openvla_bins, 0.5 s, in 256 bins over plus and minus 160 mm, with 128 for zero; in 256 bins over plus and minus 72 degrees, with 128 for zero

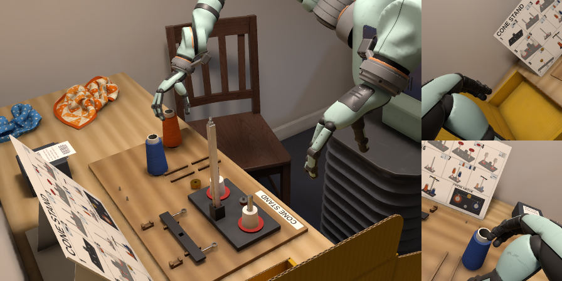R -96 -72 1199, 20 97 17, -93 24 -28, 56, tips 13 5 105, 20 74 106, 6 73 105. L 185 24 656, 7 84 54, 88 -30 36, 81, tips 13 10 103, 18 -89 104, 3 -90 105. Base. Camera 747, -6 -84 -54

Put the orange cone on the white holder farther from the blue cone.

109 99 183 164 124 140 177 128 128 128 128 128 128 128 128 128 128 128 128 128 128 128 255 128 128 128 128 128 128 128 128 128 128 128 128
